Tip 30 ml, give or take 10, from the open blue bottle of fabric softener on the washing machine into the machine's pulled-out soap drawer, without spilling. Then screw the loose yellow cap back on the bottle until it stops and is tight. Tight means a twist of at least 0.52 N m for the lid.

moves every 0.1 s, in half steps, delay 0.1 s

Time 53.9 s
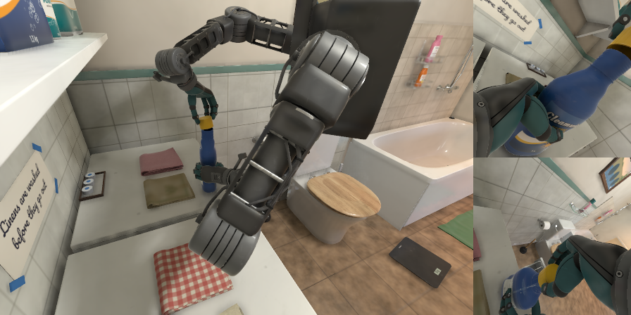C532 R476573433515598488551503586042t515517624i522571625m504575626r488570622e505499485 L479620429476527593597500525055t513489624i521419625m504419626r487416622e503578309

R503506497
R504502496
R505502494
R505502494501500501500
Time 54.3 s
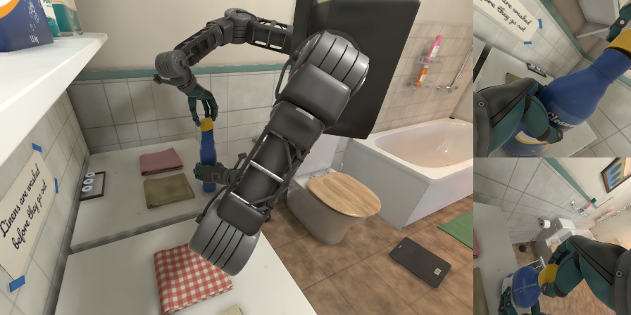C532 R477574432516598487551503586042t515517624i522571625m504575626r488570622e504500486 L479620429476527593597500525055t513489624i521419625m504419626r487416622e503578309

R508502494507500510500
R508502494515500519500
R507504496518500522500
R504508496516500518500
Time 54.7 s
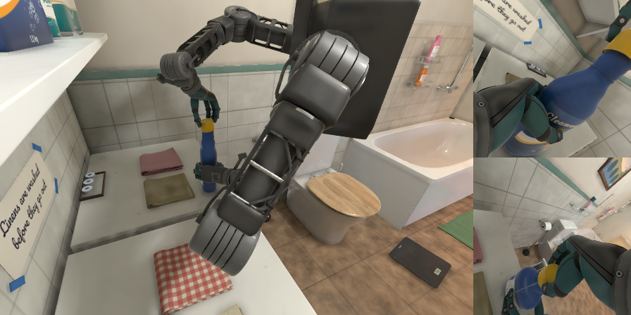C532 R478574431507600494551502586042t515517624i522571625m504575626r488570622e504499484 L479620429476527593597500525055t512489624i521419625m504419626r487417622e503578309

R501514499509500511500
R500518500504500504500
R499522501
R499522501
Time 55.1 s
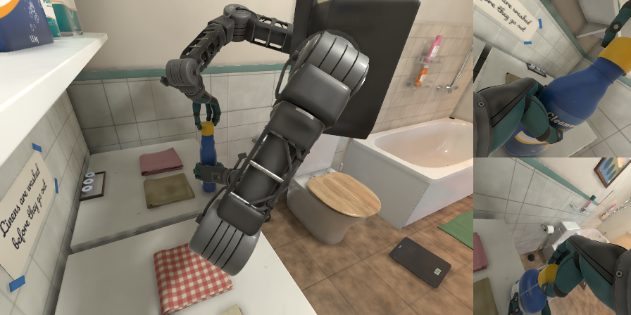C532 R478578431500600500551500586042t515517624i522571625m504575626r488570622e504498481 L479620429476527593597500525055t512489624i521419625m504419626r487417622e503578309

R500518500
R500512500
R500506500t500506500i499498500m501497499r499498499
hold
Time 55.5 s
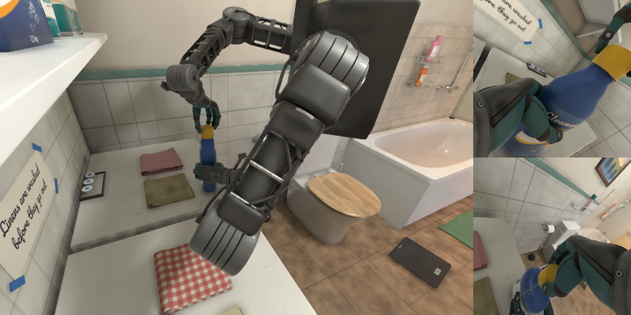C532 R478581431500600500551500586041t515517624i522570625m504575626r488570622e503500481 L479620429476527593597500525055t512489624i521418625m504419626r487417622e503578309

hold
hold
R504502501500540500500t500508499i500497499e502504507 Lt500488499i501506500m500505499
R507502504499580501500t500513498i500495499m500496499 Lt500482498i501508500m500506499r500501500
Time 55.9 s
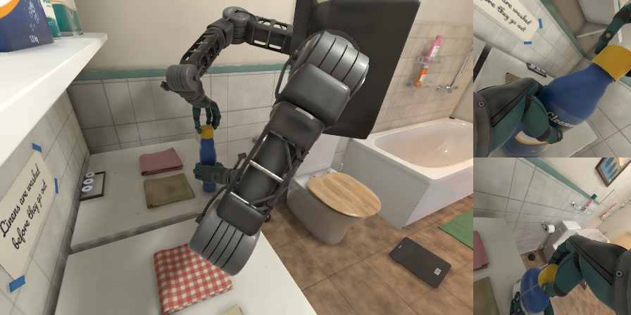C532 R478581431500600500553500585041t515517624i521570625m505575625r487570621e503500481 L479620429476527593597500525055t512489624i521418625m504419626r487417622e503578309

R507504504500598500500t501517497i500493498m500495498r501497499 Lt500479498i501510500m500507499r500502500
R510504501500600500500i500493499
R511502500500600500500t501517497m500494499 Lt500481498i500511499
R511502500500600500500i499493499e520506557
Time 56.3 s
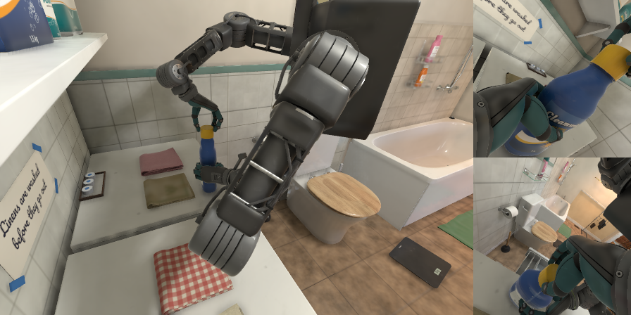C532 R479581432499600500595501532039t515518624i522570625m505575625r487569621e504503486 L479620429476527593597500525054t512488624i521419626m504419626r487417622e503578309

R510504498499600499500e526502563
R508504497497600500500
R510504495499602501500
R508504494500602500500
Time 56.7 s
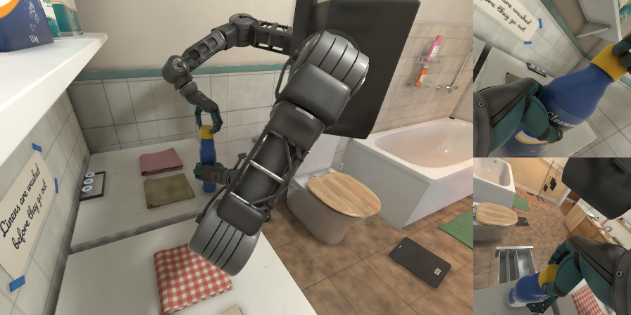C532 R481581432499600500592501462039t516518624i521569625m504575625r487569621e509504499 L479620429476527593597499525054t512488624i521419626m504419626r487417622e503578309

R507504493499600499500
R505504491499600501500
R505504491499600501500e551460548
R504504493499594501500e545450531
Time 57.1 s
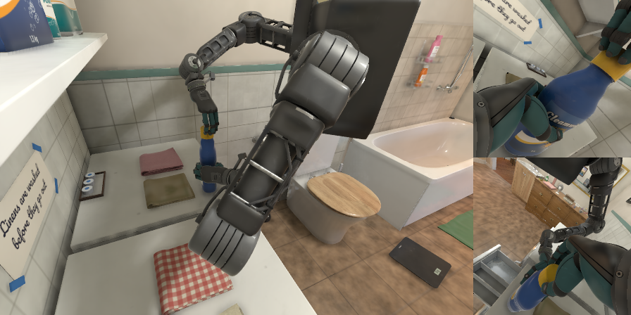C532 R482581430500600501544501410039t515517624i521569625m504574625r487569621e519501513 L479620429476527593597499525054t512488624i521419626m504419626r487417622e503578309

R501504496497560500500
R501502499497524500500
hold
hold
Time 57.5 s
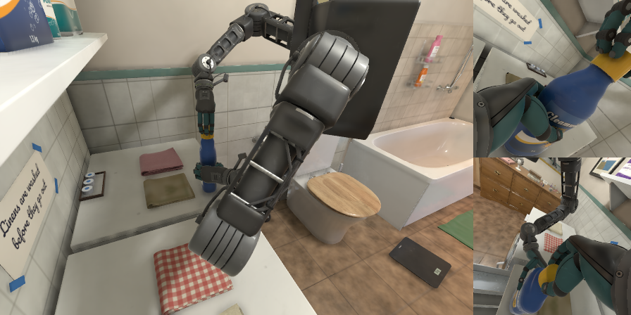C532 R482581429500600499510499401039t515518624i521569625m504574625r487569621e525494517 L479620429476527593597500525054t512488624i521419626m504419626r487417622e503578309

Rt500513498i500495499m500496499r500499500 Lt501476496i500512498m500508498r501503500
Rt500504500i500498500m500499500 Lt502466492i500518497m500511497r501504500
Rt500499500i500501500m500501500r500501500 Lt503463491i500520497m500512497
Rt500497500i500503500m500503500r500503500 Lr500504499
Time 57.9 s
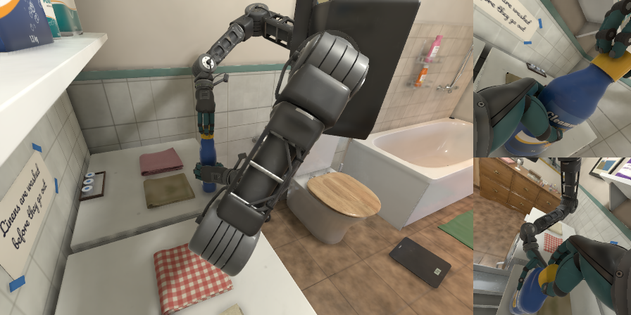C532 R482581429500600499510499401041t515517625i521570625m504575625r487570621e525494517 L479620429476527593597500525053t512488624i521419625m504419625r488417622e503578309

Rt500495500i500505500m500505500r500505500
Rt500493500i500512500m500508500r501512500
Rt500496500m500505500
R500500500t500499500i500507500
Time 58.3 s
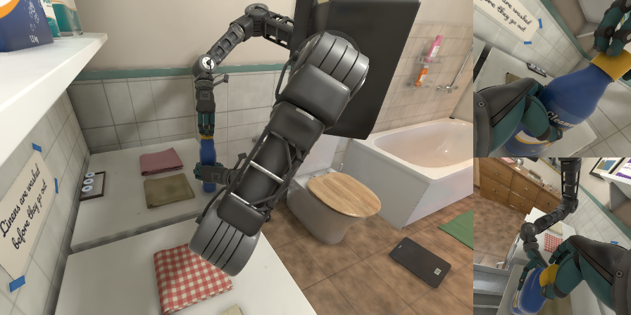C532 R482581429500600499510499401054t515511625i521578625m504581625r487578621e525494517 L479620429476527593597500525053t513487624i521419626m504419625r488417621e503578309

hold
Rt500501500
hold
hold
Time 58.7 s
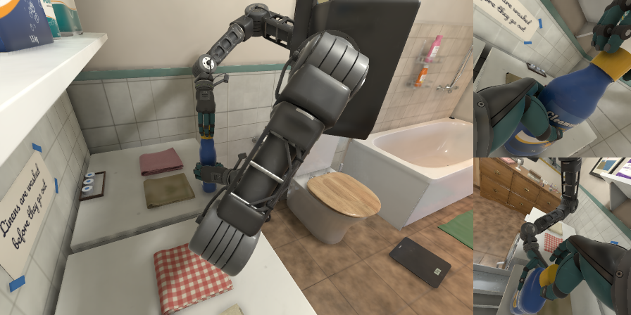C532 R482581429500600499510499401056t515511624i521582625m504583625r488582621e525494517 L479620429476527593597500525053t513487624i521419626m504419625r488417621e503578309

R494500500501454499500
R489500500501408499500
R487500499499386499500
R496500502500384500500
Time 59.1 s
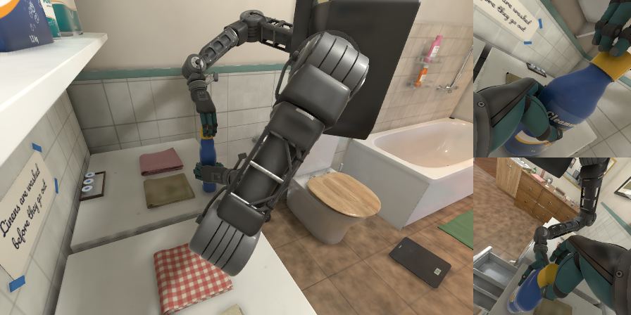C532 R481581430500600500549500413056t515511624i521582625m504583625r488582621e520500514 L479620429476527593597500525053t513487624i521419626m504419625r488417621e503578309

R500500503501382499500
R499498501501382499500e451506415
R496498502501384499500
R497498503501384499500
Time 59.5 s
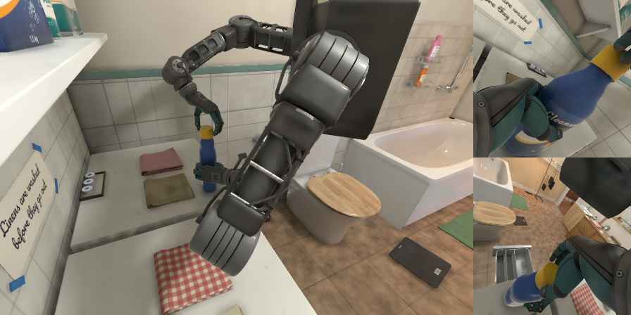C532 R481581430500600499598500479056t515511625i521582625m504583625r488582621e509505499 L479620429476527593597499525053t513487624i521419626m504419625r488417621e503578309

R496500502501384499500
R496500502503384500500e484480441
R497500500503382500500
R497500500503390500500
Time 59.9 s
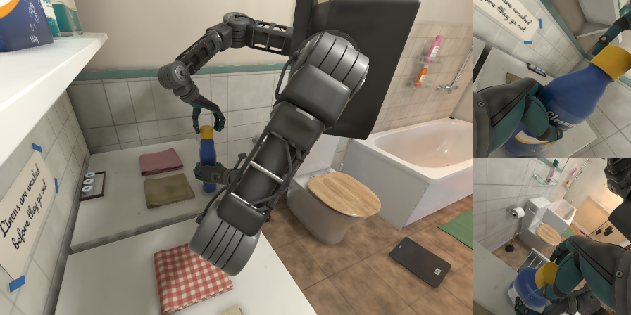C532 R480581431500600499575501567056t515511625i521582625m504583625r488583621e503502483 L479620429476527593597499525053t513487624i521419626m504419625r488417621e503578309

R497498500501430499500
hold
R499500501501496501500
R500500500
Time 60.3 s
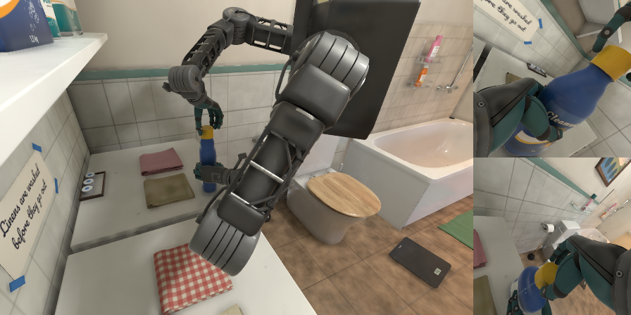C532 R480581431500600500551500586056t515511625i521582625m504583625r488583621e503500481 L479620429476527593597500525053t513487624i521419626m504419625r488417621e503578309

R500500500500500500500
hold
R500500500t500505500i500495500m500495500r500495500
hold
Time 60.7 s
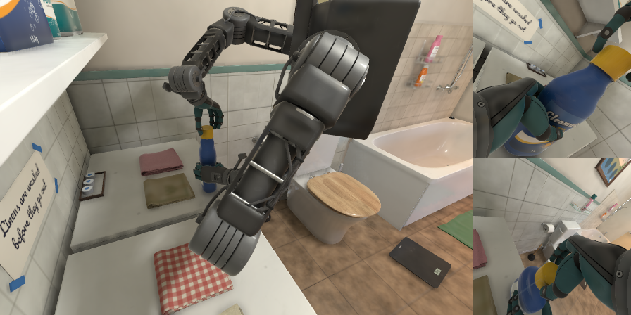C532 R480581431500600500550500586056t515511625i521582625m504582625r488582621e503500481 L479620429476527593597499525053t513487624i521419626m504419625r488417621e503578309

Rt500505500i500495500m500495500r500495500
Rt500499500i500495500m500495500r500495500
Ri500495500m500495500r500495500
Ri500495500m500495500r500495500
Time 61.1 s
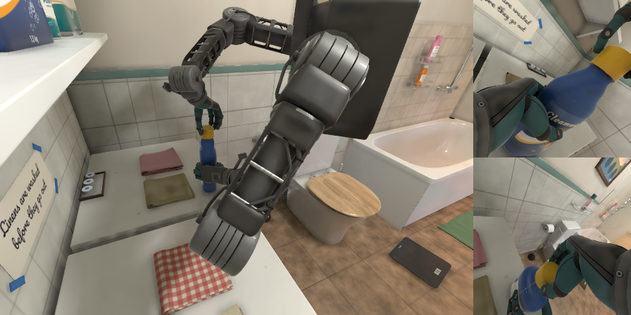C532 R480581431500600500550500586047t515513625i521575625m504576625r488576621e503500481 L479620429476527593597500525053t513487624i521419626m504419625r488417621e503578309

Ri500495500m500495500r500495500
Ri500499500m500495500r500495500
Rt500508499i500497499m500499499r500495500
Rt501521497i499490498m500496498
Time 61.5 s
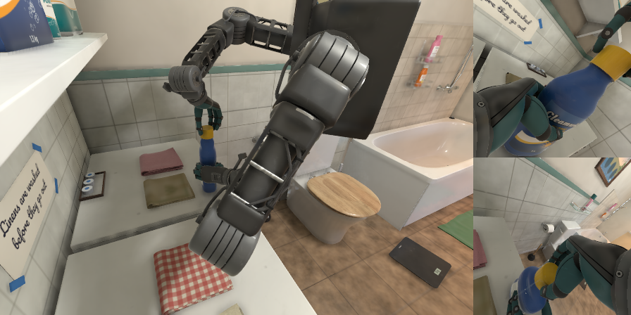C532 R480581431500600500550500586046t515511625i521572626m504571626r488569621e503500481 L479620429476527593597499525053t513487624i521419626m504419625r488417621e503578309

Rt502532493i499484496m500493497
Rt502533492i499481495m500490497
Rt503534491i499479494m500488496r500498500
Rm500487496
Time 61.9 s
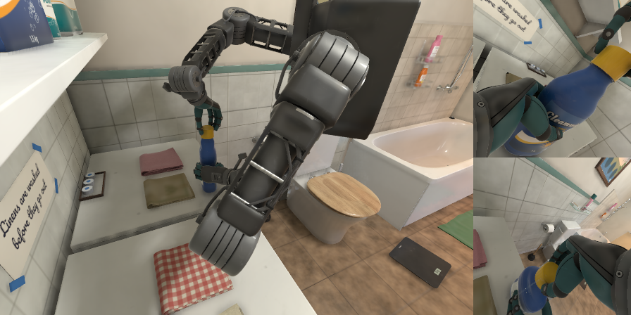C532 R480581431500600500550500586042t515515624i521572625m504572625r488567621e503500481 L479620429476527593597500525053t512487624i521419626m504419625r488417621e503578309

hold
Rt502533491
hold
R500500500500508500500
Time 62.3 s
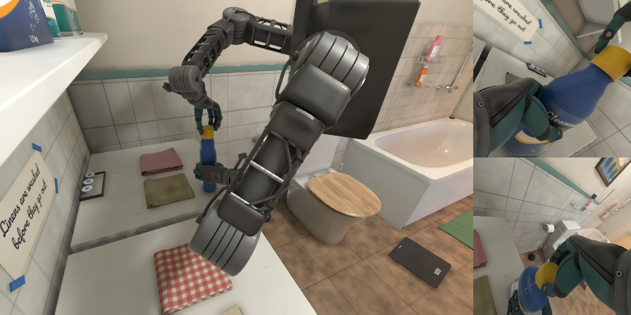C532 R480581431500600500550500586041t515516624i521572625m503572625r488565621e503500481 L479620429476527593597500525053t512487624i521419626m504419625r488417621e503578309

R501500501500542500500
R503500500499578501500
R503500500499598501500e505516530
R504502498500602500500
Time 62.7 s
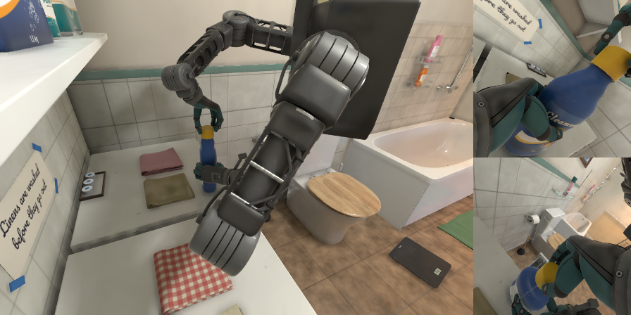C532 R480581431500600500579500562041t514516624i521572625m503572625r488565621e503502482 L479620429476527593597500525053t512487624i521419626m504419625r488417621e503578309

R501502499500602500500
R503502497499602501500
R503502500499602501500
R501502499500602500500
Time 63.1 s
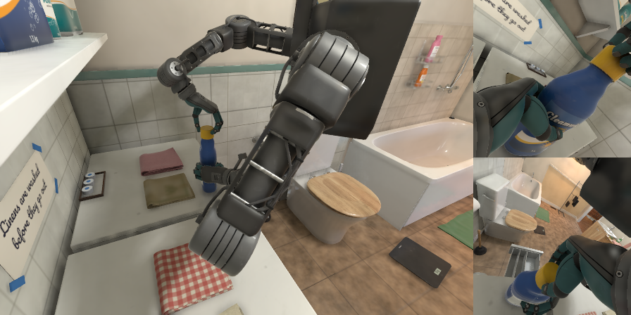C532 R480581430500600500600500492041t514515624i521572625m503572625r488565621e506505492 L479620429476527593597500525053t512487624i521419626m504419625r488417621e503578309

R501502499500602500500e539490570
R503502497499594501500
R501502499499560501500
R501502499500524500500
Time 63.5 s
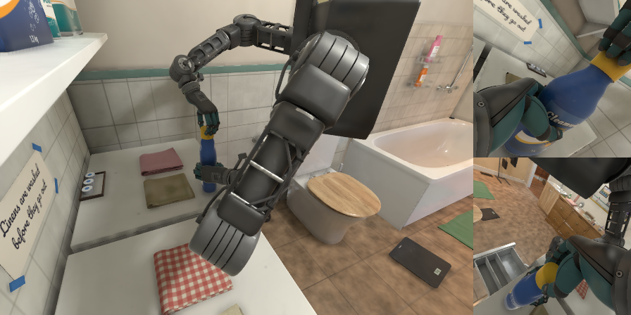C532 R481581430500600500572500431041t513515624i521571625m503572625r488565621e513504506 L479620429476527593597500525053t512487624i521419626m504419625r488417621e503578309

hold
hold
R500502500500538500500t507534491
R500502500500570503500
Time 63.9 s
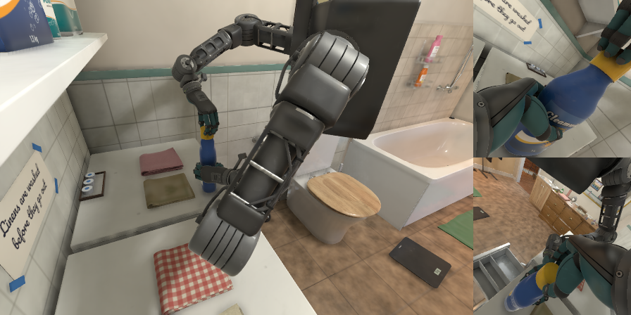C532 R481581430500600500567500426041t512515624i521571625m503572625r488565621e515503508 L479620429476527593597500525053t512487624i521419626m504419625r488417621e503578309

R501502501499556501500
R500502500500522500500t511534491
Rt514534491i499482495r500496499
Rt516535491
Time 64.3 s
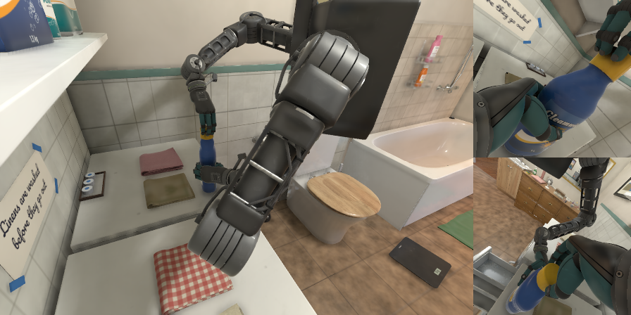C532 R481581429501600500541499409041t507515624i521569625m504573625r488566621e520501514 L479620429477527594597499524053t512487624i521419626m504419626r488417621e503578308

R500502500501504501500 Li499521496m500513497r500505500
R499502499501518501500t517535491r500497499
R500502500500530500500
R500502500500524500500t518536491
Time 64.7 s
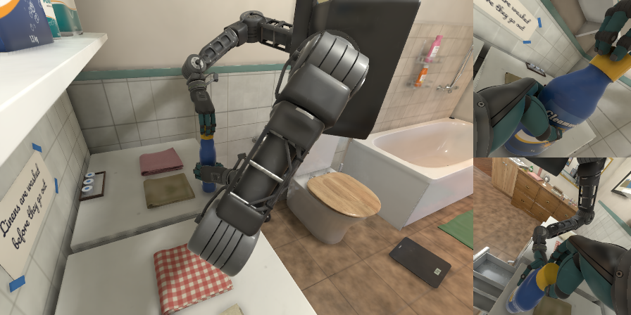C532 R481581429500600500535500406041t508515624i523569625m504572625r488563621e520500514 L479620429477527594597499524053t512487624i521419626m504419626r487417622e503578308

hold
Rt519536490i497482494
hold
Rt514527495i498486496m500490497r500499500
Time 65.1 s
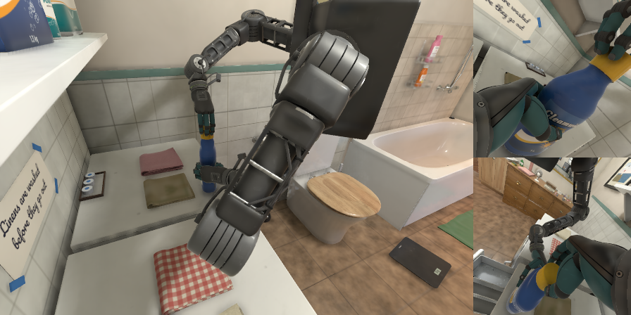C532 R481581429500600500529500404041t508515624i523569625m504572625r488563621e522499515 L479620430478527594597499523053t512487624i521419626m504419626r487416622e503578308

Rt505510499i499495499m500497499
Rt500499500i500501500m500501500r500501500
Rt500497500i500503500m500503500r500504500
Rt501496500i500505500m500505500r500505500
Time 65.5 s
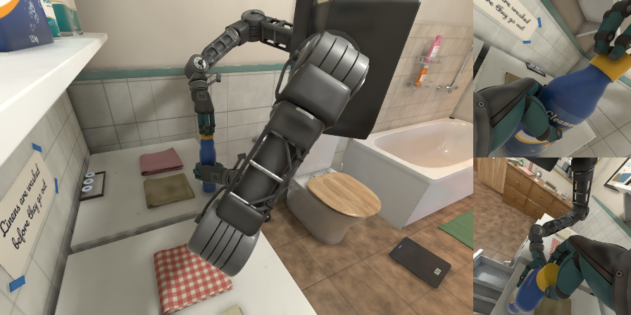C532 R481581429500600500529500404044t507513624i523570625m504574625r487564621e522499515 L479620429477527594597499524053t512487624i521419626m504419626r487417622e503578308

Rt505490500i499517500m500513500r500518501
R500498500500502500500t506493500m500511500r500515501
Rt506497500i499510500r500513500
Rt504502501i499502500m500502500r500508500
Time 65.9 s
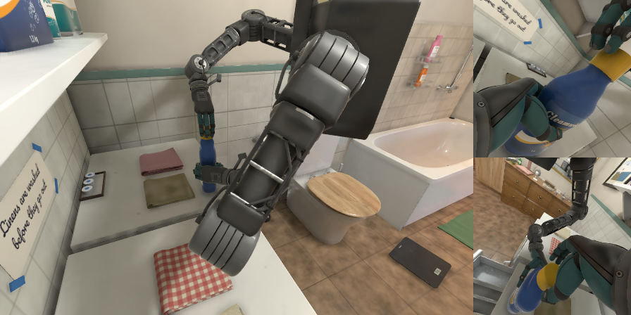C532 R481581429500600500527500404066t512505624i522586625m504585625r487580622e522499515 L479620429476527593597500525053t512487624i521419626m504419625r487417622e503578309

Ri499499500
Rr500503500
hold
hold
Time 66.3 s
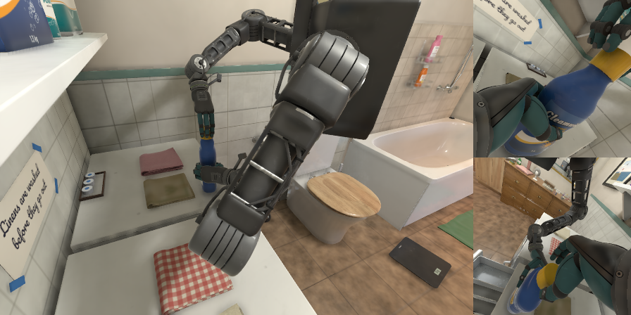C532 R481581429500600500527500404064t515507625i521586625m504586625r487586622e522499516 L479620429476527593597500525053t512487624i521419626m504419625r487417622e503578309

R500476503 L500502500t501481497i500511499m500507499r500502500
R497450506500498500500 Lt500501500i500501500m500501500r500501500
R492434514500488500500 Lt500502500i500498500m500498500r500498500
R488438524500478500500 Lt500503500i500496500m500496500r500495500
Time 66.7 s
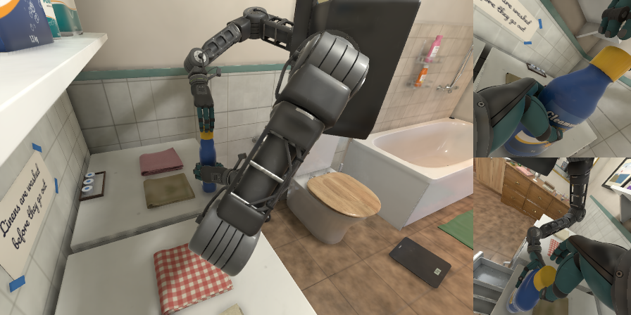C532 R480575430500600500528500404064t515507625i521586625m504586625r487586622e523497516 L479620429476527593597500525056t512489624i521418626m504419626r487417622e503578309

R484458534500472500500 Lt500510500i500489500m500489500r500490500
R481480540500470500500 Lt502520499i500482500m500480500r500482500
R480492542500468500500 Lt502515500i500487500m500486500r500489500
R480496542501466499500 Lt502507500r500494500
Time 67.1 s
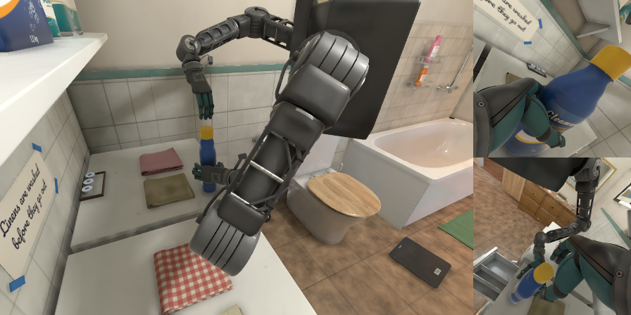C532 R477567438500600499547500412064t515507625i521586625m504586625r487586622e524496517 L479620429476527593597500525086t513503624i521402626m504403626r487402622e503578309

R481498537501470499500 Lm500500499
R484498532500474500500
R492498520500484500500
hold
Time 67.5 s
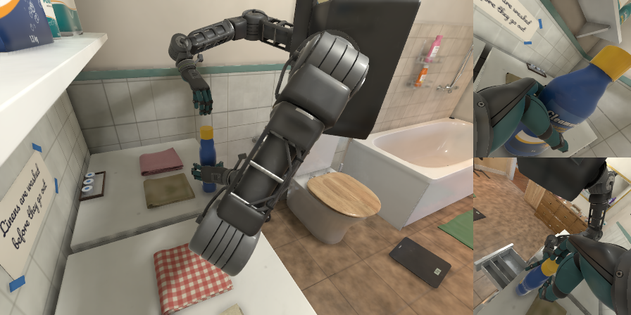C532 R473566445500600499565499424064t515507625i521586625m504586625r487586622e522499515 L479620429476527593597500525091t515506624i521400626m504401625r487400622e503578309

hold
L500498497
L504494484
L509490467
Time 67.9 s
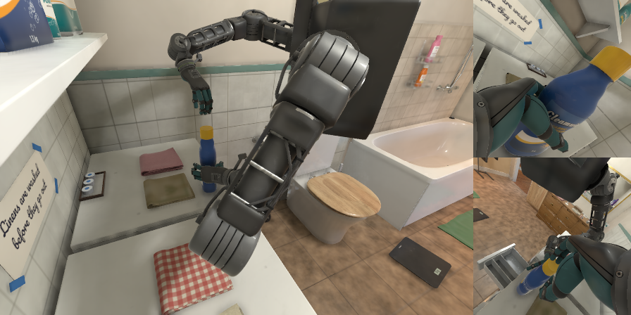C532 R473566445500600500565500424064t515507625i521586625m504586625r487586622e521499515 L479620429476527593597500525091t515506624i521400626m504401625r487400622e503578309

L514486447
L516482436
L519478424
L522478422e509450437
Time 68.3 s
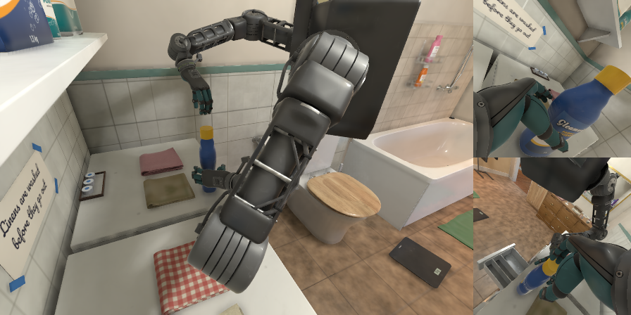C532 R473566445500600500565500424064t515507625i521586625m504586625r487586622e521499515 L482616418476527593597500525091t515506624i521400626m504401625r487400622e505573300

L520478426
L514480439
L509490464
L504496487
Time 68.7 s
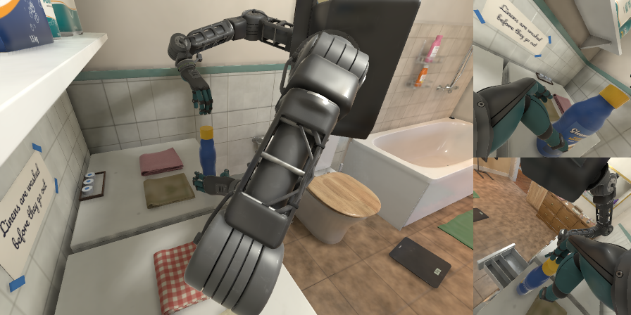C532 R473566445500600499565500424064t515507625i521586625m504586625r487586622e521499515 L486612403476527593597500525091t515506624i521400626m504401625r487400622e508562286

hold
hold
hold
hold
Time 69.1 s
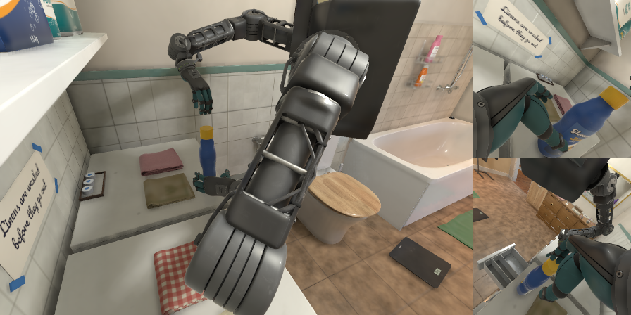C532 R473566445500600500565500424064t515507625i521586625m504586625r487586622e521499515 L486612403476527593597500525091t515506624i521400626m504401625r487400622e508562286

hold
hold
hold
hold
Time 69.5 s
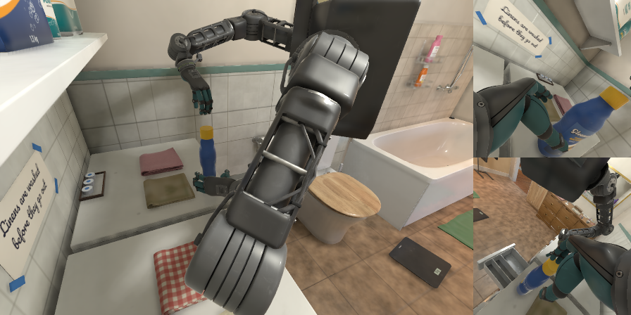C532 R473566445500600500565500424064t515507625i521586625m504586625r487586622e521499515 L486612403476527593597500525091t515506624i521400626m504401625r487400622e508562286

hold
hold
hold
hold
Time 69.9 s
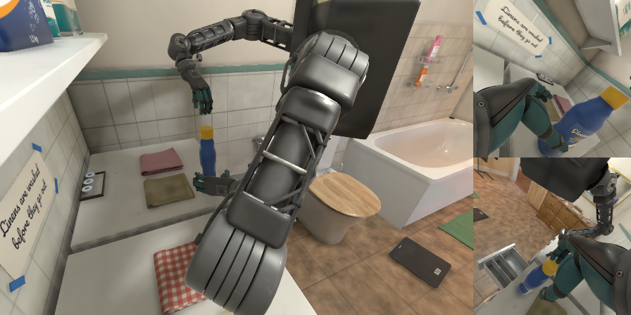C532 R473566445500600500565500424064t515507625i521586625m504586625r487586622e521499515 L486612403476527593597500525091t515506624i521400626m504401625r487400622e508562286

hold
hold
hold
hold
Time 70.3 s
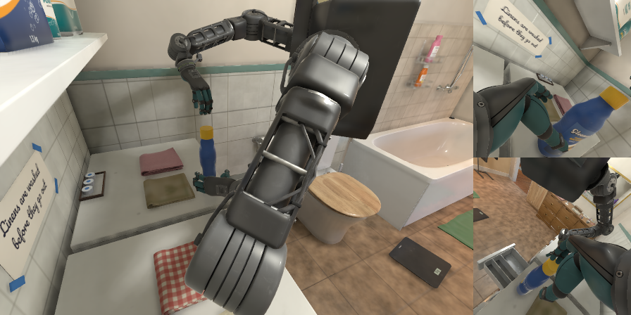C532 R473566445500600500565500424064t515507625i521586625m504586625r487586622e521499515 L486612403476527593597500525091t515506624i521400626m504401625r487400622e508562286

done
